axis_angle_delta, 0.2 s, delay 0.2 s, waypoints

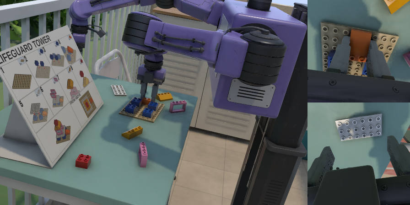R 643 -306 79, 0 0 -100, 28 -96 0, 94. L 326 -185 26, 0 0 -100, -99 15 0, 30. Base. Camera 233 955 515, 5 -91 -40, -98 -12 14

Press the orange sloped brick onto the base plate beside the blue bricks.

right position: 0.1 -0.1 -0.1; rotation: 0.56 0.82 0.09 0.1
left position: 0.0 0.0 -1.8; rotation: 0.02 0.49 0.87 0.3; gripper: 2.0
base: 0.0 0.0 0.0
